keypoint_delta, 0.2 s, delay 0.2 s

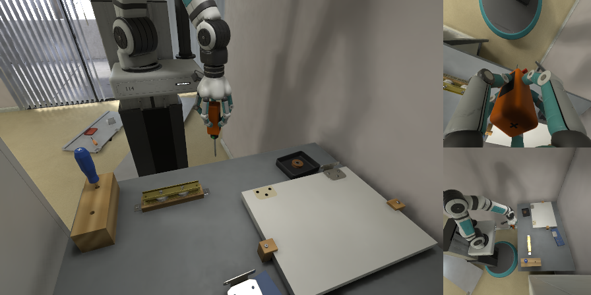R -18 337 613, 1 100 1, 98 -1 -22, 39, tips 0 -29 146, 25 -8 146, 15 22 146, -15 22 146, -26 -8 146. Camera 493, 1 59 81, 100 -1 0

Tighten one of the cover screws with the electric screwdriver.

R487434469523500517476501487t500536477i457512463m484461471r515462472l543512464
